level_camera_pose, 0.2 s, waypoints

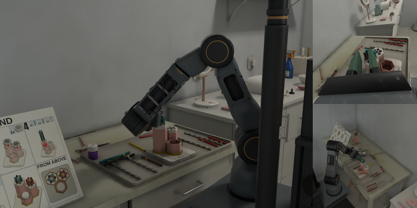R -16 353 1228, 31 14 94, 94 9 -32, 20. Base. Camera 537, -1 25 97, 100 2 0
R496588557531514594594509468020 B500500500

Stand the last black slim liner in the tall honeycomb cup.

R494590557533530589592512462020
